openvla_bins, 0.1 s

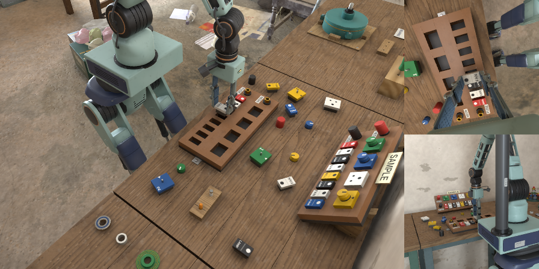R 66 -100 1035, -1 67 74, -80 -45 40, 45. Base. Camera 777, 2 -68 -74

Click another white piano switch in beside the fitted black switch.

128 130 130 128 128 128 62 128 128 128
